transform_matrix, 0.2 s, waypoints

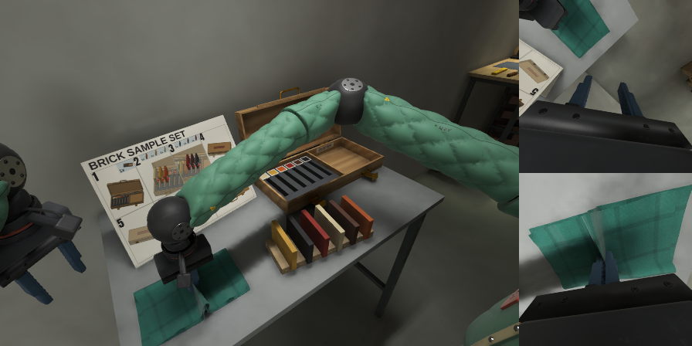R 629 344 29, 0 0 -100, 15 99 0, 3. L 651 532 213, 0 0 -100, -46 89 0, 48. Camera 242 434 577, 65 -52 -56, -65 -76 -5
right matrix: -0.989 0.146 -0.002 0.629 0.146 0.989 0.004 0.344 0.003 0.004 -1.000 0.029; gripper: 0.003
left matrix: -0.887 -0.462 -0.002 0.651 -0.462 0.887 -0.001 0.532 0.003 0.000 -1.000 0.213; gripper: 0.048

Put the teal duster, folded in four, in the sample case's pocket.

right matrix: -0.989 0.146 -0.002 0.629 0.146 0.989 0.004 0.343 0.003 0.003 -1.000 0.058; gripper: 0.000
left matrix: -0.887 -0.462 -0.002 0.651 -0.462 0.887 -0.001 0.532 0.002 0.000 -1.000 0.213
